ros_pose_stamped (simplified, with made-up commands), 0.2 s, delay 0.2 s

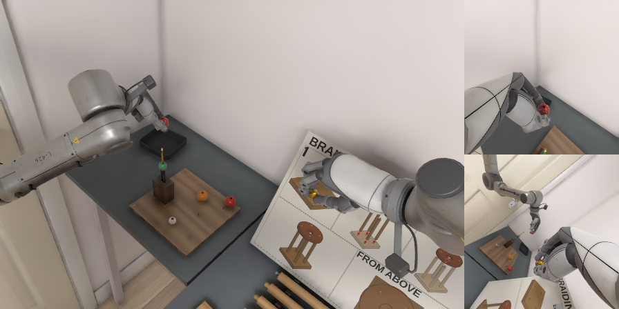R 601 -293 271, 41 34 -85, 22 87 45, 8, tips 17 39 134, 26 64 135, 7 63 135, -11 47 60. L 732 84 206, 37 -45 -82, -77 -64 0, 11, tips 15 -32 134, 17 -70 135, 7 -47 70, -11 -45 63. Base. Camera 128 -263 737, 72 20 -67, 35 -93 10
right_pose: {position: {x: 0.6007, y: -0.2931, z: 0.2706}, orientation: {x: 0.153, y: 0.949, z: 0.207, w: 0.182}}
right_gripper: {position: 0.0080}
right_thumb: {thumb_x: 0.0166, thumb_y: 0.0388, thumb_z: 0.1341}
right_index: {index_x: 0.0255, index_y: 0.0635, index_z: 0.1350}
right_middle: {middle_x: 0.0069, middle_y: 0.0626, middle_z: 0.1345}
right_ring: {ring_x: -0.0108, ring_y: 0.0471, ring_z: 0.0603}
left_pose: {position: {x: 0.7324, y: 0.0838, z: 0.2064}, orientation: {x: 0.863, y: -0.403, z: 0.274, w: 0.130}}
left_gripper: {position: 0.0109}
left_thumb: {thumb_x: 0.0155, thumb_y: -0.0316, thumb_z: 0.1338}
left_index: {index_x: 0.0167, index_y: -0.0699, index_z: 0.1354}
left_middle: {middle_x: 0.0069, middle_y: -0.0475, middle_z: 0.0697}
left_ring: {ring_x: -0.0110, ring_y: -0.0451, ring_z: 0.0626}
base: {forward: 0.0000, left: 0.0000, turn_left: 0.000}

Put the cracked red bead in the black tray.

right_pose: {position: {x: 0.6009, y: -0.2932, z: 0.2706}, orientation: {x: 0.153, y: 0.949, z: 0.207, w: 0.182}}
right_gripper: {position: 0.0000}
right_thumb: {thumb_x: 0.0165, thumb_y: 0.0464, thumb_z: 0.1312}
right_index: {index_x: 0.0241, index_y: 0.0575, index_z: 0.1331}
right_middle: {middle_x: 0.0068, middle_y: 0.0597, middle_z: 0.1336}
left_pose: {position: {x: 0.8201, y: 0.1300, z: 0.1871}, orientation: {x: 0.852, y: -0.429, z: 0.266, w: 0.135}}
left_gripper: {position: 0.0000}
left_thumb: {thumb_x: 0.0155, thumb_y: -0.0388, thumb_z: 0.1320}
left_index: {index_x: 0.0176, index_y: -0.0624, index_z: 0.1337}
left_middle: {middle_x: 0.0069, middle_y: -0.0485, middle_z: 0.0697}
left_ring: {ring_x: -0.0110, ring_y: -0.0461, ring_z: 0.0616}
